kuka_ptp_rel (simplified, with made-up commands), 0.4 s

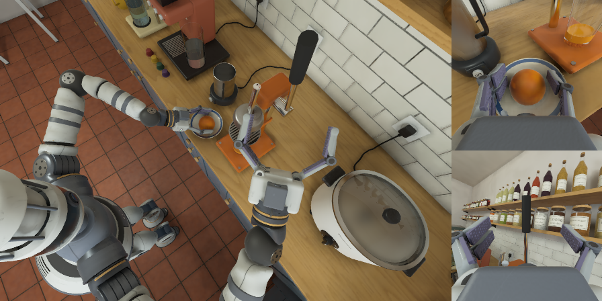R joints 160 47 62 80 -103 18 40, 548 -174 511, 61 60 51, 62 -77 16, 120. L joints 131 49 66 117 -140 -41 68, 556 117 36, 80 -35 -48, -46 -88 -11, 76. Torso joints 402. Camera 366 -233 806, 21 25 -94, 80 -59 3

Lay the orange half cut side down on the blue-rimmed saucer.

L: PTP_REL {A1 9.55, A2 4.70, A3 -0.37, A4 5.97, A5 10.57, A6 -2.52, A7 -5.43}
L: GRIP(113.4)
